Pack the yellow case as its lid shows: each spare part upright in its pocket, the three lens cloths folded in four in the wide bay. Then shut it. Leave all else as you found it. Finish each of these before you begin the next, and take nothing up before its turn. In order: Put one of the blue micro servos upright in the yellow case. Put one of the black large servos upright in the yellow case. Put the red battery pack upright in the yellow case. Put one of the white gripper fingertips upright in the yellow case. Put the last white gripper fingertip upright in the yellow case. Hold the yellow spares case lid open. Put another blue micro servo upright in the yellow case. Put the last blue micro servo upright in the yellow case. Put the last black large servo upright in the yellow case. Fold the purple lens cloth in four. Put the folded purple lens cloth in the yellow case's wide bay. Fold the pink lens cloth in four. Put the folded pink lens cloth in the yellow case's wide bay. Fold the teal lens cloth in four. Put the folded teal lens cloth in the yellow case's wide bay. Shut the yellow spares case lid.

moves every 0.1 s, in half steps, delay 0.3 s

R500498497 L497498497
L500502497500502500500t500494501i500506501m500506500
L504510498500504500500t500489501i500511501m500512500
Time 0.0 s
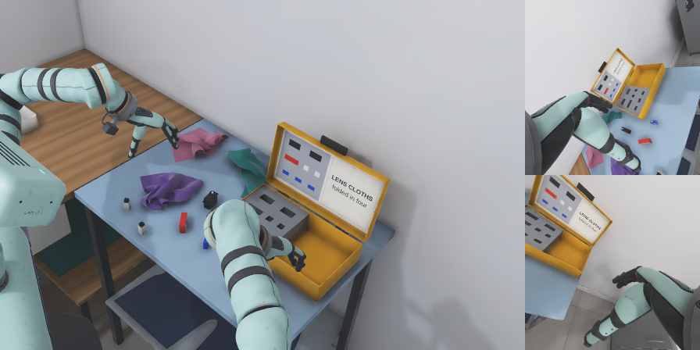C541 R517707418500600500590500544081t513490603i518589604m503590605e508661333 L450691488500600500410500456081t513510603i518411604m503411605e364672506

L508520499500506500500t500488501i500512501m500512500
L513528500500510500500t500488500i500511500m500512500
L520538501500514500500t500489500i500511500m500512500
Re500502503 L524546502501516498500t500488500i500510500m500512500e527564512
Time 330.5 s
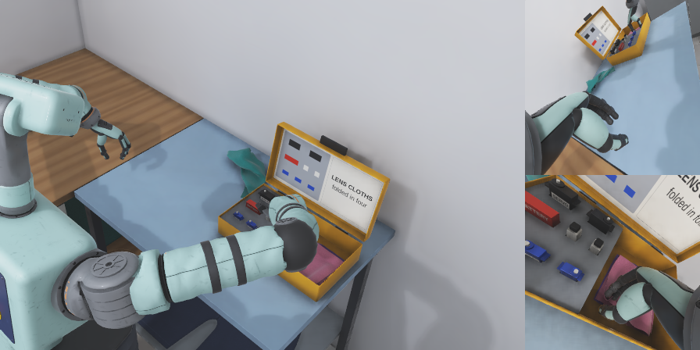C541 R528768482467594488576534556018t513526604i518553605m503560605e522679410 L408750552501600492401500484029t512481604i518440605m503440605e320680529

hold
hold
hold
R498490499 L507496498500498500500
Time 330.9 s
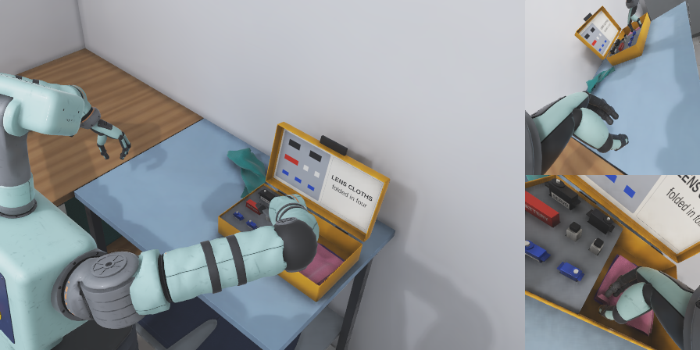C541 R528768482467594488576534556022t513526604i518553605m503569605e522679410 L408750552501600492401500484029t512481604i518440605m503440605e320680529

R500482497 L515494497500496500500
R500476497 L527494496500496500500
R500468497 L534494497500494500500
R501460498e496474499 L544492497500492500500
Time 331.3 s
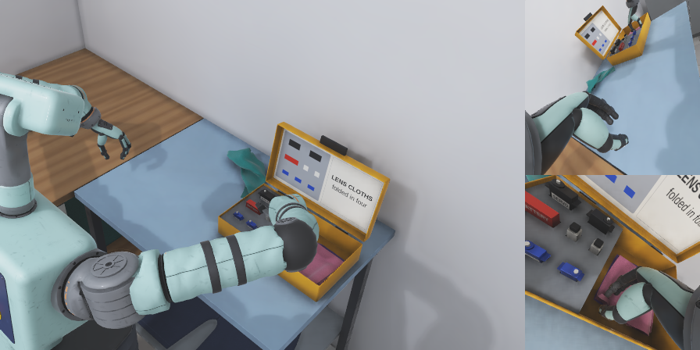C541 R528767482467594488576534556023t513526604i518553605m503570605e522678410 L409750552502600492401500483029t512481604i518440605m503440605e321681530

R501454498e495472496 L552490496500492500500
R497448497 L561490495500490500500
R493444496504498501500 L568490493501490498500
R485450493512496502500 L570490493501488498500
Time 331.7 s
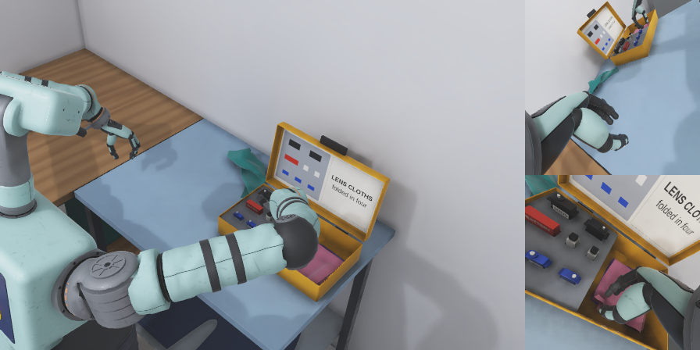C541 R529760482467594488576534556023t513526604i518553605m503570605e521673408 L418749552501600491402500478029t512481604i518440605m503440605e328683534

R476458491517494504500 L572488494501488498500
R471462492520494504500 L572488494501488498500
R469464490522494505500 L572488494500488500500
R468466489522494505500 L571490496500488500500
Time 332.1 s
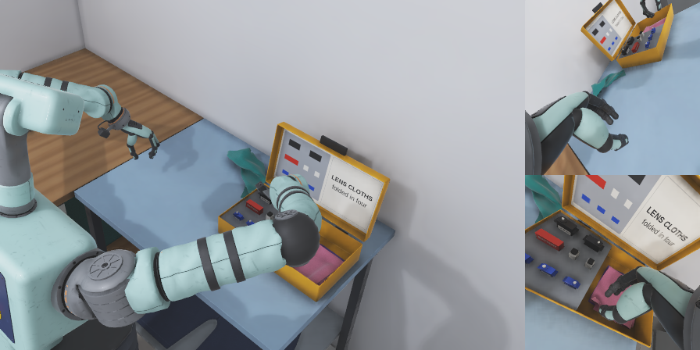C541 R525748481466594494574530560023t513526604i518553605m503570605e522668401 L435747551502600491405500469029t512481604i518440605m503440605e340687539

R468466489523494503500 L570494493501488498500
R468466489523492503500 L570498493503490500500
R468466489522492505500 L569502495503490500500
R466470491522496508500 L569508495503488500500
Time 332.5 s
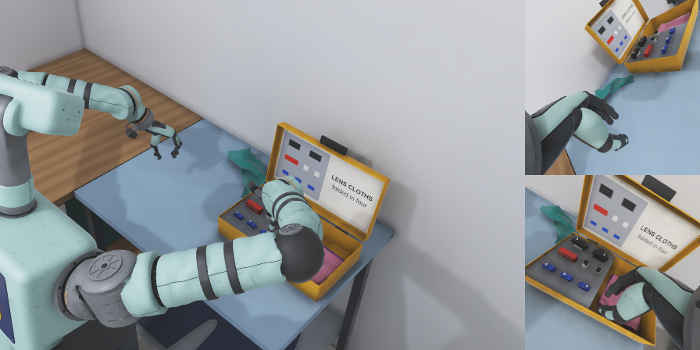C541 R519740480464593509570521568023t513526604i518553605m503570605e522666391 L451746551503600491408499460029t512481604i518440605m503440605e355689541

R466474491521496509500 L568512493503488500500
R466478491521498509500 L568516493503488500500
R465482489521500512500 L568516493503488500500
R465482489521498512500 L566518495503488500500
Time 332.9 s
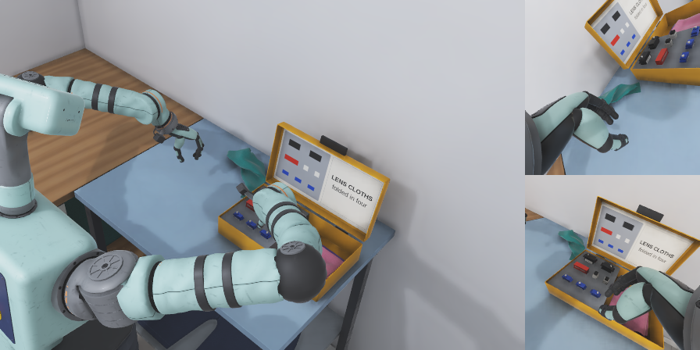C541 R512735478460589521567513573023t513526604i518553605m503570605e522666382 L465747550503600492411499454029t512481604i518440605m503440605e371693541

R465482489521498512500 L566518495503488500500e576512474
R466484491520500511500 L559514494503490500500
R469486493516500508500 L551512495503492500500
R475488495514500509500 L542510496504492498500
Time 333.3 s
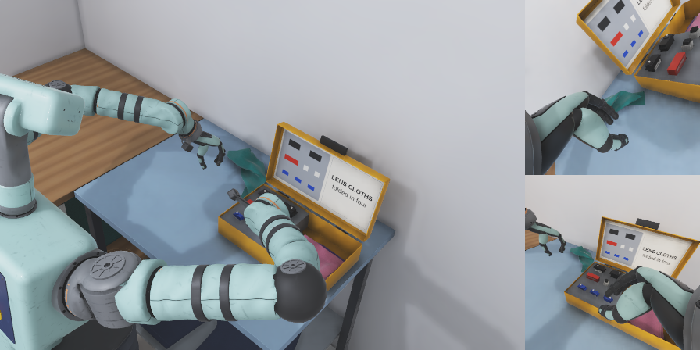C541 R505731477453581534565506575023t513526604i518553605m503570605e521669374 L480752549503600493416499446029t512481604i518440605m503440605e388696536

R480490496511500506500 L533510498501494498500
R483492496509500505500 L524506499501496498500
R487494497 L517502498501496498500
R491494498503498503500
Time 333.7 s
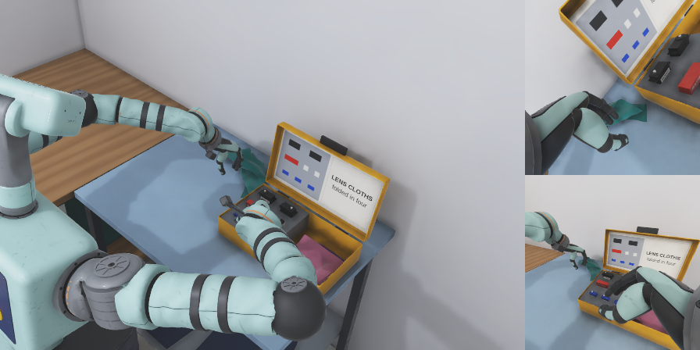C541 R499728476448573544565502576023t513526604i518553605m503570605e521672370 L492755548503600495420499441029t512481604i518440605m503440605e399698531

hold
R497498500500500500500
hold
hold
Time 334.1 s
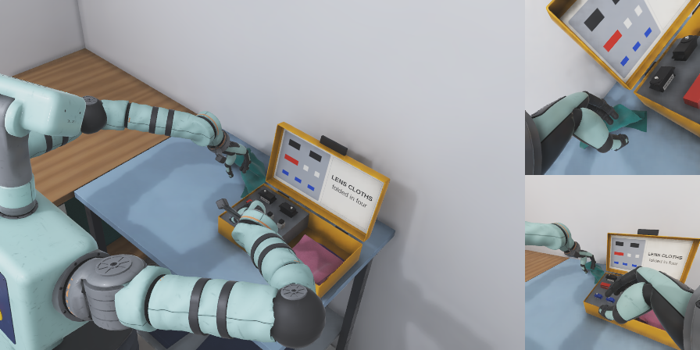C541 R498727475446570546565500576023t513526604i518553605m503570605e521673369 L495756548503600495421500439029t512481604i518440605m503440605e402699529

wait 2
R494498501 L493498502
hold
L497496500
hold
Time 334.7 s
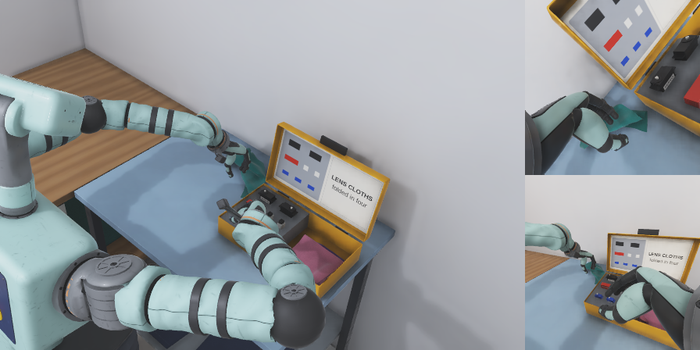C541 R497727475446571546565500576023t513526604i518553605m503570605e521673369 L495756548503600495421500439029t512481604i518440605m503440605e401699529

hold
L498504496502498501500t500499500m500501500
L502514491503494503500t501494499i500503499m500502499
L507524488503490503500t500498500i500501500m500502500
